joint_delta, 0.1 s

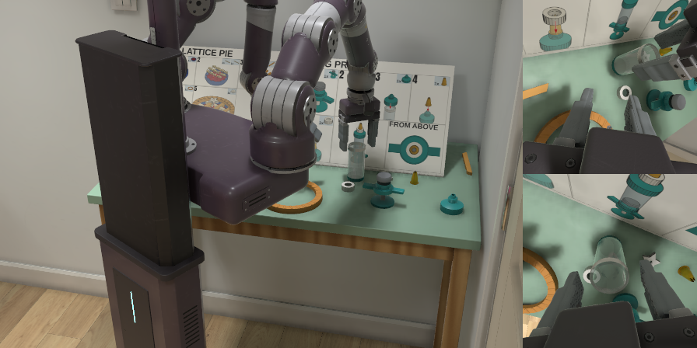R joints -19 54 10 79 0 38 -44, 513 -35 906, -1 0 -100, 89 -46 -1, 70. L joints -18 32 26 129 -10 -47 37, 414 46 935, 56 -31 -77, 4 -92 40, 40. Torso joints 767. Base. Camera -810 -999 1679, 62 63 -47, 70 -71 -2

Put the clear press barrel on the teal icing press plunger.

R501522508489501479499500 L500500500500500499500500 B500500500
